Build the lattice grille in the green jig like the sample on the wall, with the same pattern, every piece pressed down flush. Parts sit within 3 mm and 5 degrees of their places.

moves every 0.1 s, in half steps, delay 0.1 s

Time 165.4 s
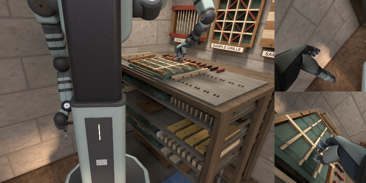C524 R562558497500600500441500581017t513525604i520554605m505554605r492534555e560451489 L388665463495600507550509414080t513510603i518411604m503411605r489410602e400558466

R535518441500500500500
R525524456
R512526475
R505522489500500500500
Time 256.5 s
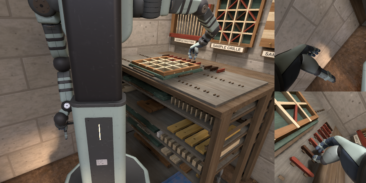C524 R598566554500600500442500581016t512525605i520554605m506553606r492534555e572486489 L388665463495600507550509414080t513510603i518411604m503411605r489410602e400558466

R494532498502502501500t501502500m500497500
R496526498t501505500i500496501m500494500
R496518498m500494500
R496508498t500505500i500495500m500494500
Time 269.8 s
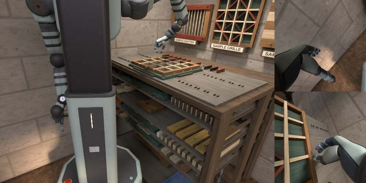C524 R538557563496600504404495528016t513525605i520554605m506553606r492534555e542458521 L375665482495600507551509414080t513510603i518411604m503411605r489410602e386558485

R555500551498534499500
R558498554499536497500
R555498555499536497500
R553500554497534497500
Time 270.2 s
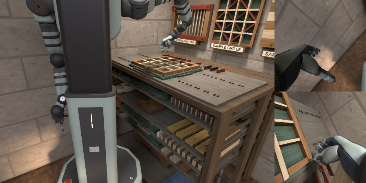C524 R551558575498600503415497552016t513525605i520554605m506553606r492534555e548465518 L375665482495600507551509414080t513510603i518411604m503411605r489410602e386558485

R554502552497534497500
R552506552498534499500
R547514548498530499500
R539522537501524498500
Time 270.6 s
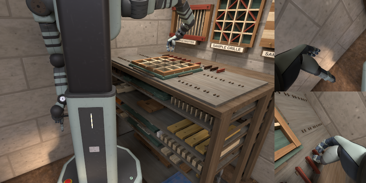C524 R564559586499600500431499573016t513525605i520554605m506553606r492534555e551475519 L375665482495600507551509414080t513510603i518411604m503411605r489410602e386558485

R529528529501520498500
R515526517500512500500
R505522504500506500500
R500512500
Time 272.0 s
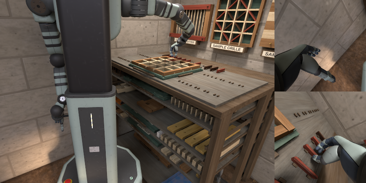C524 R572571591501600500443501582015t513525605i520553605m506553606r492534555e551493520 L375665482495600507551509414080t513510603i518411604m503411605r489410602e386558485

R497506497t500505500i500494500m500494500
R497500497t500505500i500494500m500494500
Rt500500499i500494500m500499499
Rt500506498i500497499m499496498
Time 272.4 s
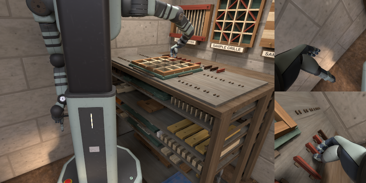C524 R572573591502600500443500582005t513529605i520547606m506547607r492534555e550496520 L375665482495600507551509414080t513510603i518411604m503411605r489410602e386558485

Rt501514495i499495497m499493496r500500498
Rt502521492i498492495m499490495
Rt503522492i498491496r500500497
Rm499490495
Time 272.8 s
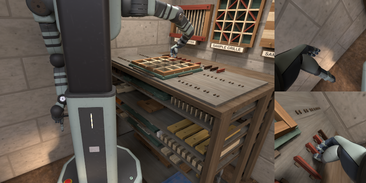C524 R572573591502600500443501582003t512530604i520546605m505546606r492534554e550496520 L375665482495600507551509414080t513510603i518411604m503411605r489410602e386558485

Rt502520492r500500498
R499496497i497490496r500500498
hold
Rr500500498
hold
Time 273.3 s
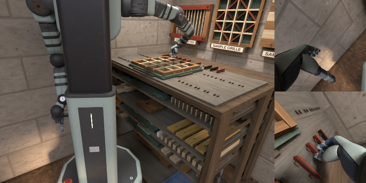C524 R572573591502600500443501582003t512531604i520546606m504546606r492534550e550496520 L375665482495600507551509414080t513510603i518411604m503411605r489410602e386558485

Rr500501498
R497490497
R497480497
R498464495
R500450494r500501499
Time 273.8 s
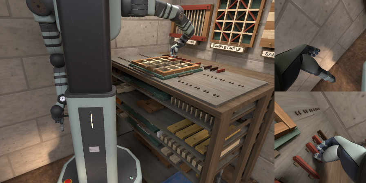C524 R572571591501600500443501582003t512531604i520546606m504546606r492535548e551494520 L375665482495600507551509414080t513510603i518411604m503411605r489410602e386558485

R500442478500494500500
R498442452498482504500
R498454430497472507500
R500472416494468508500
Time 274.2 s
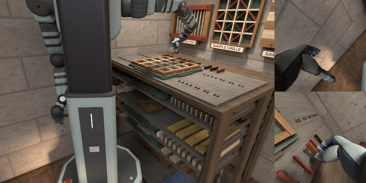C524 R572560586500600500438500578003t512531604i520546606m504546606r492536547e553482517 L375665482495600507551509414080t513510603i518411604m503411605r489410602e386558485

R499486409494466508500
R497494408494464508500
R498496410495464507500
R498498410493464506500
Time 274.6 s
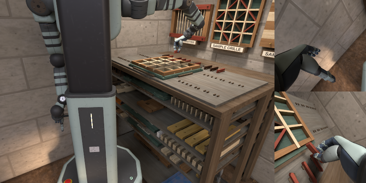C524 R572557567495600496420498560003t512531604i520546606m504546606r492536547e558478510 L375665482495600507551509414080t513510603i518411604m503411605r489410602e386558485

R498498410493466508500
R498498410493466508500
R497498412491466505500
R496498420492468503500
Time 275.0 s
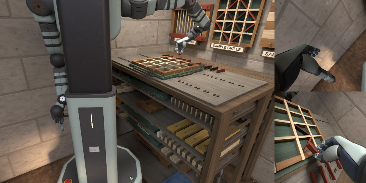C524 R571557548491599489407496536003t512531604i520546606m504546606r492536547e560478505 L375665482495600507551509414080t513510603i518411604m503411605r489410602e386558485

R496502431494474504500
R497506445495480502500
R499510461495486502500
R498514480497492501500
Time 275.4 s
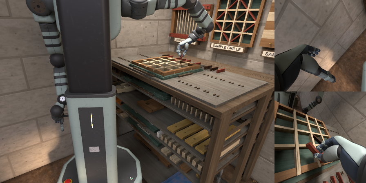C524 R571558533492598483401495516003t512531604i520546606m504546606r492536547e561477504 L375665482495600507551509414080t513510603i518411604m503411605r489410602e386558485

R497512490i498489495
hold
hold
hold
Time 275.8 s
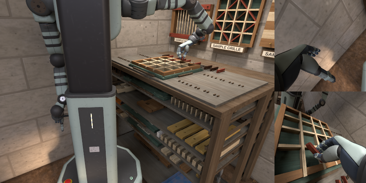C524 R571561530492598481401495513003t512531604i520546605m504546606r492536547e561479504 L375665482495600507551509414080t513510603i518411604m503411605r489410602e386558485

hold
R498500499
hold
hold
hold
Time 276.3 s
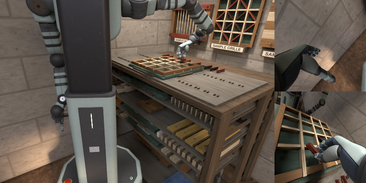C524 R571561530492598481401495513003t512531604i520546605m504546606r492536547e561479504 L375665482495600507551509414080t513510603i518411604m503411605r489410602e386558485

R494506498
R490514498503498499500
R492514499
R496512500
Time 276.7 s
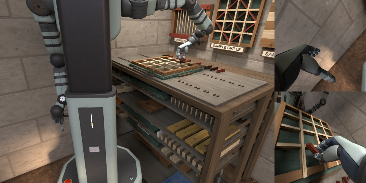C524 R570563530493598482401495512003t512531604i520546605m504546606r492536547e560479505 L375665482495600507551509414080t513510603i518411604m503411605r489410602e386558485

R500508506504500500500
R501504509509500499500
R499502502519502497500e497482503
R496504498528502496500
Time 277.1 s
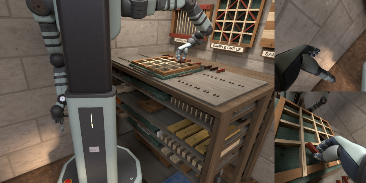C524 R570565531493599486401495512003t513531604i520546605m504546606r492536547e560481506 L375665482495600507551509414080t513510603i518411604m503411605r489410602e386558485

R494502498523504496500
R494500500515508495500e496478505
R494500500510508496500
R494500500510506496500
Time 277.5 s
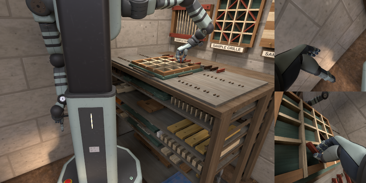C524 R570566531496600501401496515003t513531605i520546605m504546606r492536547e559475507 L375665482495600507551509414080t513510603i518411604m503411605r489410602e386558485

R496500498508504497500
hold
R499502497
R500504496500498500500
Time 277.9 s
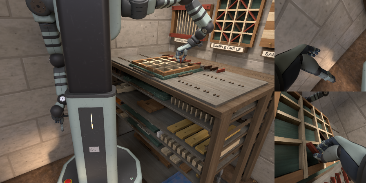C524 R569566531498600505402497517003t513531605i520546605m504546606r492536547e557473508 L375665482495600507551509414080t513510603i518411604m503411605r489410602e387558485

hold
hold
R499504497499498502500t502524489i496487494m500488493
R501508498496496505500t504535480i495481490m499482489
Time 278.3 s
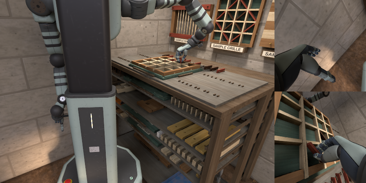C524 R569567531497600504401497516002t513531604i520546605m505546606r492536547e558474508 L375665482495600507551509414080t513510603i518411604m503411605r489410602e386558485

R501514498496498505500t505537477i496480489m498481488
R499520497497500503500m497482489
R499526497t505537477i496480489
R499528497498500499500
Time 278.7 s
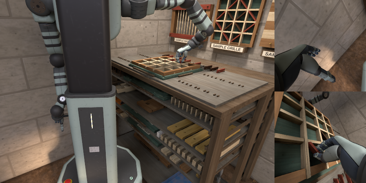C524 R570569531495600502401494515001t513532604i520546605m506546605r492536547e560477506 L375665482495600507551509414080t513510603i518411604m503411605r489410602e386558485

hold
R500512496t506537476i496481490m498481488
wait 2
R500506496
R502498496t504530485i497486494m499485492
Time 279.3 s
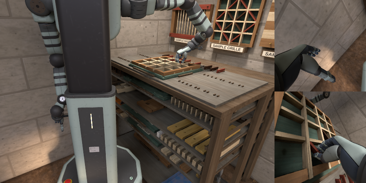C524 R570571531495600502401495514001t513531604i519545605m505545605r492536547e560479506 L375665482495600507551509414080t513510603i518411604m503411605r489410602e387558485

Rt501511496i499495498m500495497
R499500497t500499500i501500500m500500499
Ri501500500
Rt500499500m500500499
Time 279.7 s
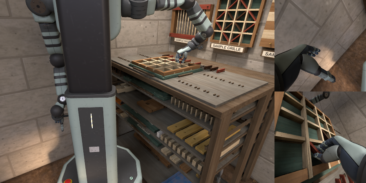C524 R570570531495600502401495514004t513530604i519547605m505547605r492536547e560479506 L375665482495600507551509414080t513510603i518411604m503411605r489410602e386558485

Ri500500499
Rt500498499i500503499m500502500
Rt500495499i501506499m500507500r500499502
Rt500495500i501507500m500508500r500499504
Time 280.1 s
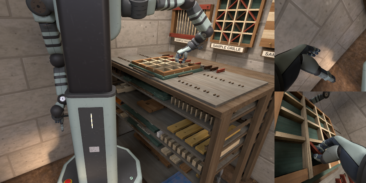C524 R570571531495600501401495515008t513528604i519549605m505549605r492536547e560479506 L375665482495600507551509414080t513510603i518411604m503411605r489410602e386558485

Rt500497501i501504501m500504501r500499505
R498496499t500500501i500501501r500499505
R496488498r500499504
R497476497
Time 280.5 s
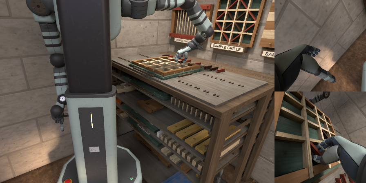C524 R570570531495600501401495515017t512524605i520554605m505554606r492534553e560479506 L375665482495600507551509414080t513510603i518411604m503411605r489410602e386558485

R499462497
R499452502500502500500r500500501e498462488
R502452520500512500500e499462482
R504458543501520498500e503478486
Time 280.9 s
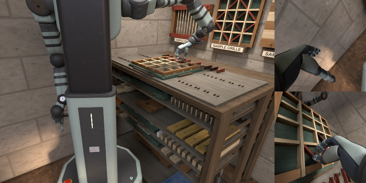C524 R570562532495600502402495516016t513525605i520554605m505554606r492533555e559473506 L375665482495600507551509414080t513510603i518411604m503411605r489410602e386558485

R508474559499528497500e503494493
R510488571499532497500
R508494575499534497500
R509496573499534497500
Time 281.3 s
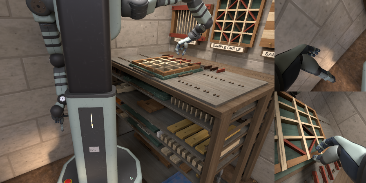C524 R572557546497600502407496538016t513525605i520554605m505554606r492533555e559470504 L375665482495600507551509414080t513510603i518411604m503411605r489410602e386558485

R509498573499534497500
R508500570499534497500
R507500572501534498500
R509502573501532498500
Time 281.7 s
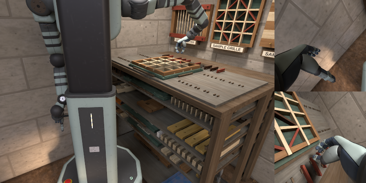C524 R575557563498600501421498561016t513525605i520554605m505554606r492533555e559473506 L375665482495600507551509414080t513510603i518411604m503411605r489410602e386558485

R509508568499530497500
R505514561499528497500
R504522549499524497500
R502528538501518498500
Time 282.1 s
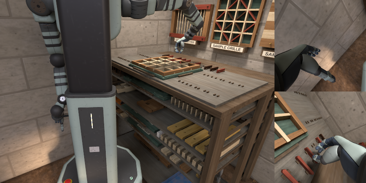C524 R577560577500600500436500577016t513525605i520554605m505554606r492533555e557479511 L375665482495600507551509414080t513510603i518411604m503411605r489410602e386558485

R500526522
R500520506500504500500
R498510499
R497502497
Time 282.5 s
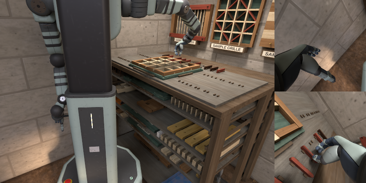C524 R578565582500600499442500582016t513525605i520554605m505554606r492533555e556486514 L375665482495600507551509414080t513510603i518411604m503411605r489410602e386558485

hold
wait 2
R497504497501500498500
R497512497
R497522497503500499500
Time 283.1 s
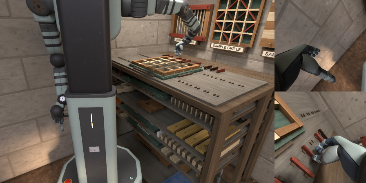C524 R578567582501600500442500582016t513525605i520554605m505554606r492533555e556487514 L375665482495600507551509414080t513510603i518411604m503411605r489410602e386558484

R497528497t500503500i500498500m500497500
R499526497t500506500i500495500m500494500
R499518497i500495500m500494500
R497508497t500506500i500494500m500494500
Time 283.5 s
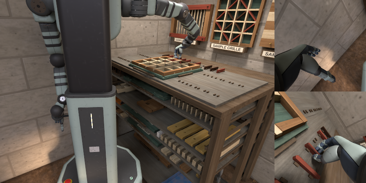C524 R579573582501600501442500582009t513529605i520551606m505550606r492533555e555492514 L375665482495600507551509414080t513510603i518411604m503411605r489410602e386558485

Rt500505500i500494500m500494500
Rt500502499i500496500m500498499
Rt501510496i499496498m499495497r500500499
Rt502518493i498494496m499493495r500500498
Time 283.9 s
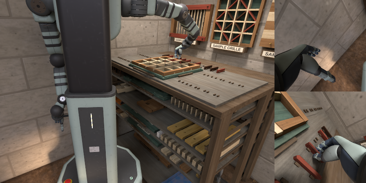C524 R578573582501600501442500582005t512529605i520547606m506547606r492533555e555493514 L375665482495600507551509414080t513510603i518411604m503411605r489410602e386558485

Rt503523491i498491496m499490495r500500497
R496494498t502521491i498491496
R496484498r500500498
R496470498i498490496r500500498
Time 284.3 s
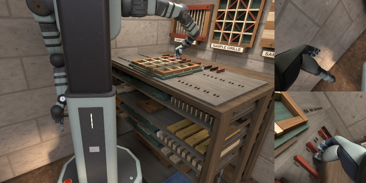C524 R578573582501600501442500582003t512532604i520547605m505547606r492534553e555493514 L375665482495600507551509414080t513510603i518411604m503411605r489410602e386558484

R497454497m500489494r500500498
R494442493500504500500
R480448481499510502500r500500498
R467458469498516504500
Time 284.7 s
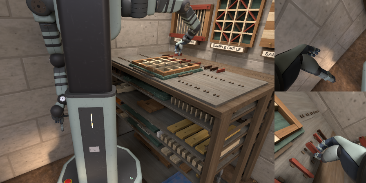C524 R577563581500600501444499583003t513532604i520547605m507547606r492534550e556484514 L375665482495600507551509414080t513510603i518411604m503411605r489410602e386558484

R459464462498522506500
R446474452497528507500r500501498
R433484442498534510500
R428492438498536510500e477430482
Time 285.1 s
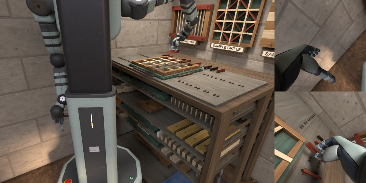C524 R566558573495600500460498592002t513532604i520547605m507547606r492534548e554464510 L375665482495600507551509414080t513510603i518411604m503411605r489410602e386558484

R428496438498536510500
R427498440500536511500t503520492r499501499
R427500442500536511500
R430500445500532511500e487474490
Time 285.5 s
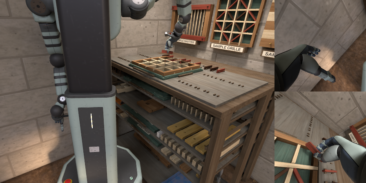C524 R550557561487599502487496599003t513532604i520547605m507547606r491535547e550451505 L375665482495600507551509414080t513510603i518411604m503411605r489410602e386558485

R436502450503528510500e482482506
R448506459501524507500e490494509
R461510469500520506500e504504502
R476514479500512504500e511514500
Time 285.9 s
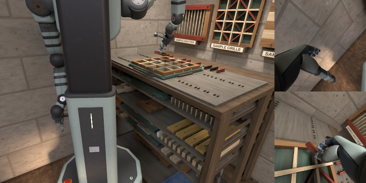C524 R537558551482598506508495600003t513532605i520547605m507547606r491535547e547447505 L375665482495600507551509414080t513510603i518411604m503411605r489410602e386558485

R489514489
R495508496502500501500
R498502499
hold
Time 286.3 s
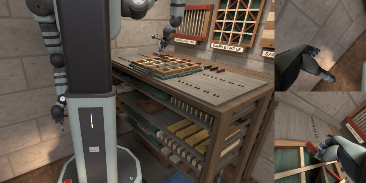C524 R535561549481598508512494599003t513532605i520547605m507547606r491535547e549449504 L375665482495600507551509414080t513510603i518411604m503411605r489410602e387558485

hold
R493506501499498497500
R490516503500496496500
R495516502
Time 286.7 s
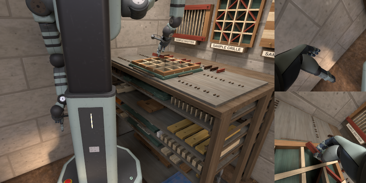C524 R534562550482598507511495599003t513532605i520547605m507547606r491535547e549450505 L375665482495600507551509414080t513510603i518411604m503411605r489410602e386558485

R500512500
R505506498500500496500
R509504495499500491500
R502504494499500482500
